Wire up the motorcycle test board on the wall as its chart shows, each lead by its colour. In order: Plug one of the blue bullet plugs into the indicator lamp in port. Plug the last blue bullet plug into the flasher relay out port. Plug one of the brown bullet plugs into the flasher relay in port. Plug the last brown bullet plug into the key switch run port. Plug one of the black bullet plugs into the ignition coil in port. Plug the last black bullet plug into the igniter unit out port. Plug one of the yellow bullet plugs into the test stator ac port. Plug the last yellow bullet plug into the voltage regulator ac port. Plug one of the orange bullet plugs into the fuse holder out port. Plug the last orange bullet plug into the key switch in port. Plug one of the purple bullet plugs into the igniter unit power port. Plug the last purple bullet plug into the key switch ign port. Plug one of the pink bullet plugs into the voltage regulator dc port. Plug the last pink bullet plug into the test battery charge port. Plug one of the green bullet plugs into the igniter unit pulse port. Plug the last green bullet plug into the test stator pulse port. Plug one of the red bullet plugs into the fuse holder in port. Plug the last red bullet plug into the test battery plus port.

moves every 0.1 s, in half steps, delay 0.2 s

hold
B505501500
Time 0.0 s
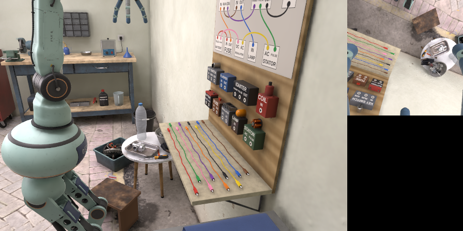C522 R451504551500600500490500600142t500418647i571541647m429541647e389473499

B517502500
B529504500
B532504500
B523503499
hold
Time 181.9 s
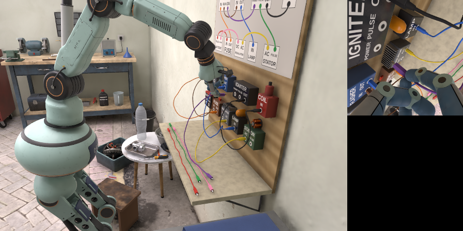C522 R547568482540586532410544493015t500528602i506506644m492505644e443490488

R500498500500502498500
hold
hold
R506498501500500498500
R512498502501500496500
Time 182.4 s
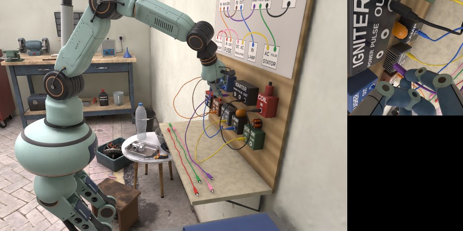C522 R548568482541586531411545494015t500528602i506506644m492505644e443490488

R517498504501498494500
R517498504
R515500504502500498500
R515500504
R512498502
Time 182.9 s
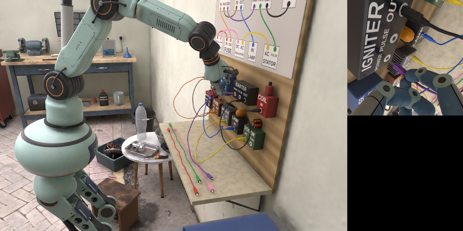C522 R552568483544584532412548494015t500528602i506506644m492505644e445492488

R512498502
R512498502
R512498502
R510500502
hold
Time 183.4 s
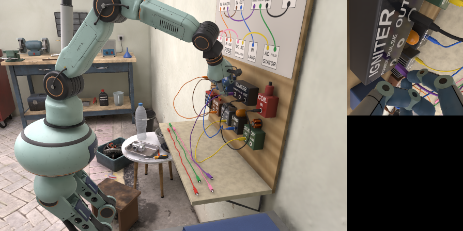C522 R555567483544584532412548494019t500528602i506510645m491508645e447494487

hold
hold
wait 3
R493502497
R481502495
R475502496
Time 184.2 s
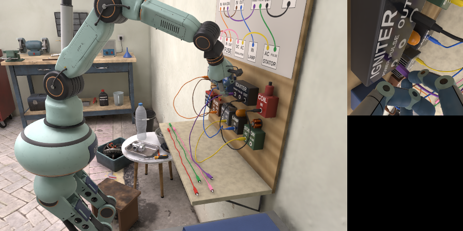C522 R555567483544584532412548494019t500528602i506510645m490508645e446493487

R479500497
R490500498
hold
hold
hold
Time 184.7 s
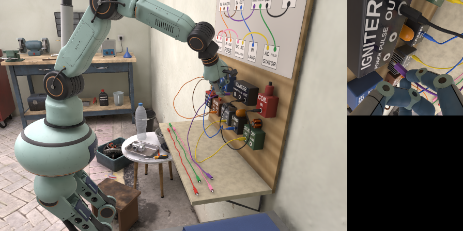C522 R550568482544584532413548494016t500528602i506507645m491506645e443491488

hold
R504498499499492504500
R508498499497486509500
R510500500497486509500
R510500502499488506500
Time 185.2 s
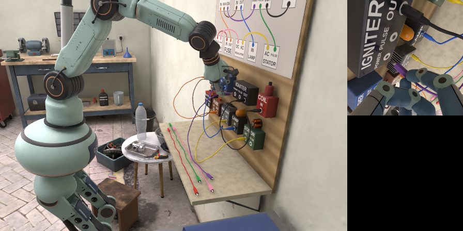C522 R551568482540585534412545489016t500528602i506507645m491506645e446493487

R510500502
R512500502
R512498502
R512498502
R512500502
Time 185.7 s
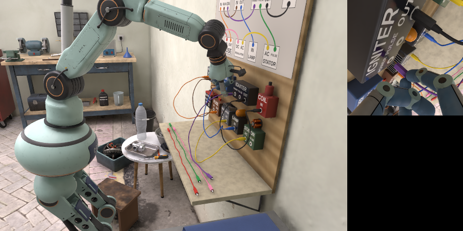C522 R554567483535587535411543485016t500528602i506507645m491506645e450497486

R512498502
R509498503
hold
hold
hold
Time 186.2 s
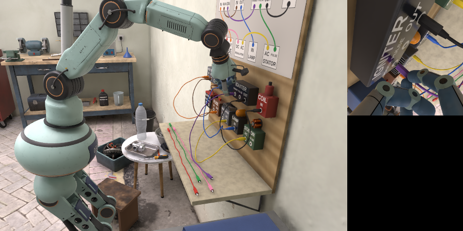C522 R556567483535587535411542484019t500528602i506510645m491508645e452498486

hold
Ri488487490m514489490
hold
Rt500500498m514490490
Ri488491491m514494491
hold
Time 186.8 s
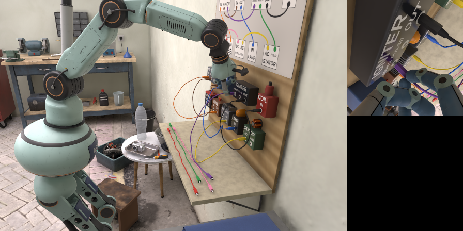C522 R555567483535587535411542484015t500528602i506506644m491504644e452498486

hold
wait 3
R513500504
R519500505
R523500505
R525502506
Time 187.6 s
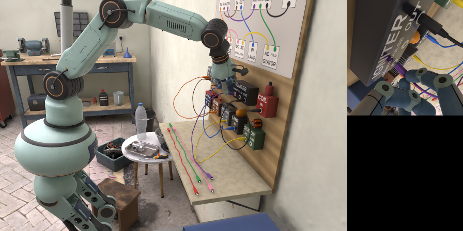C522 R556567483535587535411542484017t500528600i506508644m491506645e452499486

R525502506
R525504506
hold
hold
R492500499t500500501
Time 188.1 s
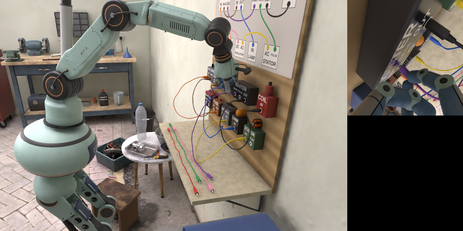C522 R559566484535587535411542484011t500528600i503501640m493506643e455502485

R483500496
R488500498t500500502
hold
hold
Rt500500498
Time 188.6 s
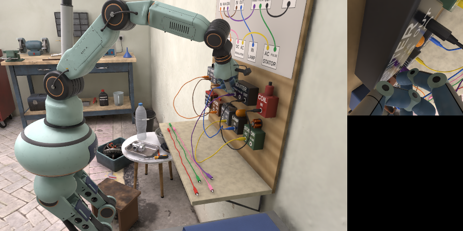C522 R558567484536587535411543485012t500528602i497494635m497506642e453499486

Ri506508508m489502506
Ri513512511m487503506
hold
Ri512510507m490501502
Rt500500501i511507504m496501500
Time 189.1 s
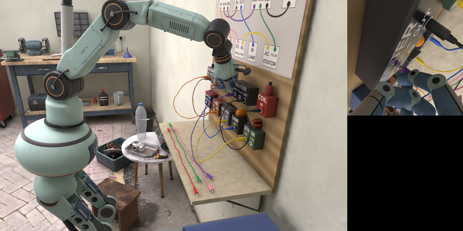C522 R558567484536587535411543485015t500528600i504502642m488508646e453500486

Rt500500502
Rm501500500
Rm501500500
Rt500500501
hold
hold
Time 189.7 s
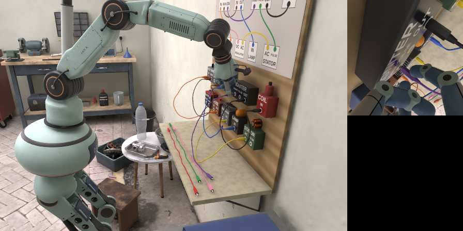C522 R558567484536587535411543485026t500528603i515509646m485509647e453500486

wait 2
R492506499
R486512500
R482516499
R482514499
R488508500
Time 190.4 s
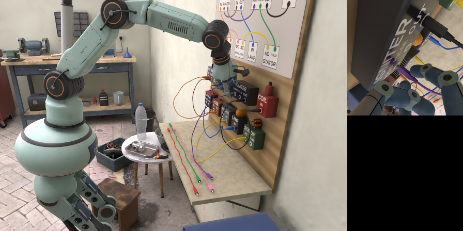C522 R556569484536586535411543485026t500528603i515509646m485509647e451498486

hold
hold
hold
Ri491495499m509495499
Ri484491491m516491491
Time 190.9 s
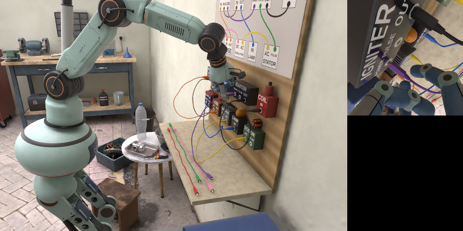C522 R554570484536587535411543485026t500528603i515509646m485509647e450497486

Ri484491491m516491491
Ri485491490m515491490
Ri484493490m516493490
Ri484495490m517495490
Rt500500499
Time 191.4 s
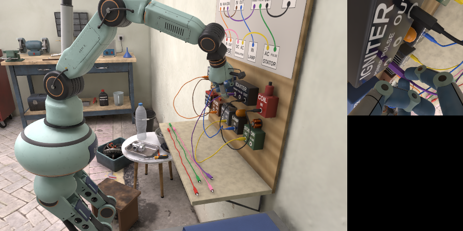C522 R554570483535587535411543485015t500528603i508502644m491502644e450497486

Rt500500498
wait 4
R508498501
R512494502
R517496504
R519498505
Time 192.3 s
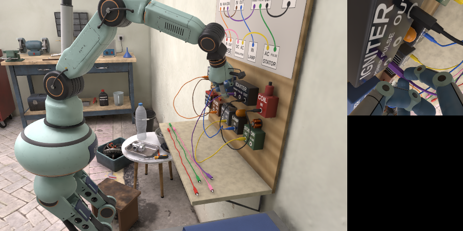C522 R554570483535587535411543485015t500528601i508503643m492503644e451497486

R521500505
R523500507
R521500507
R519502505
hold
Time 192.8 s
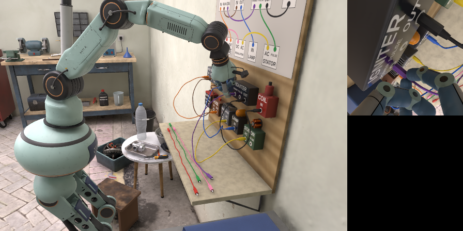C522 R557569484535587535411542484017t500528601i508506644m492506644e453499486

R513502504
R504502501t500500501
R496504501t500500502
R498504500
Ri485494491m517494490
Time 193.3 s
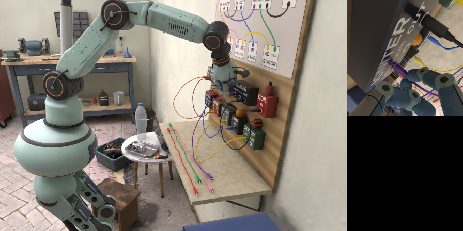C522 R556569484535587535411542485016t500528601i508506644m491506644e452499486

Rt500500498m516496491
hold
Ri502502499m499502499
Ri507504499m493504499
Ri508504499m492504499
R500500500t500500501i508504499m492504499
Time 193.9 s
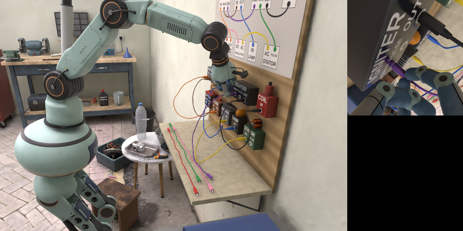C522 R556569484535587535411543485018t500528600i510505643m489505644e452498486

Ri505503501m494503501
Rt500500502i501501503m499502503
Ri498499503m502500503
Ri497499503
Ri498500502
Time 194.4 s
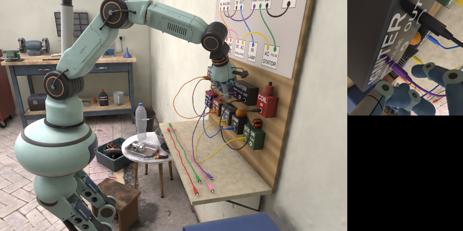C522 R556569484536587535411543485029t500528602i517509645m482509645e452498486

Rm501500501
Rm501500501
hold
hold
R485486492500502500500
R467474481500506500500
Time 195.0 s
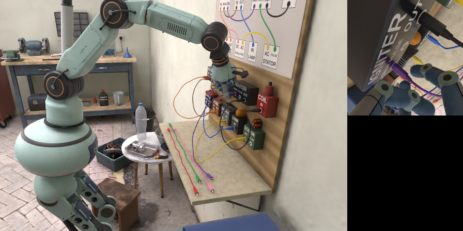C522 R556569484536587535411543485026t500528603i515509647m485508647e452498486

R450474467504516497500
R441484456507524495500
R436492451509530493500
R436502451509534493500
R442514450507534493500
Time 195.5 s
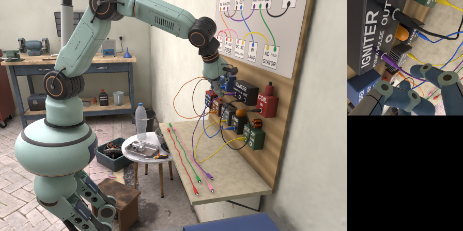C522 R545564476543584533411546499026t500528603i515509647m485508647e438487486

R450526451505534493500
R459538454503536495500
R461548455504536497500
R465556455502538500500
R469564456500538502500
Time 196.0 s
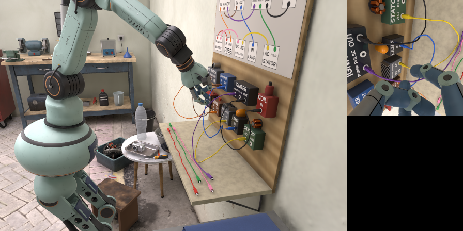C522 R531571462558579521420551530026t500528603i515509647m485508647e427481487

R473568458498536502500
R473574458497536505500
R473578458495536507500
R475578457493536509500
R478576459492534511500
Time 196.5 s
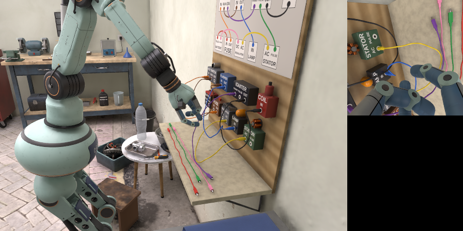C522 R523589450560580500434550556026t500528603i515509647m485508647e430483485

R478576463490534512500
R483572470488532512500
R490564477488528512500
R500560486486528514500
R506558499482528517500
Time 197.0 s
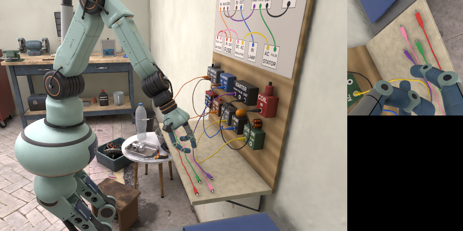C522 R517609439548584476449549570026t500528603i515509647m485508647e440490482

R519554515482524517500
R535546529482522515500
R547534531485516510500
R557524530490510503500
R552514520
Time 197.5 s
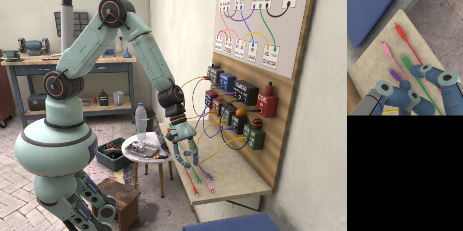C522 R521624441529585455458553574026t500528603i515509647m485508647e456502487

R540506512497500496500
R523502507
R509500503500498498500
hold
hold
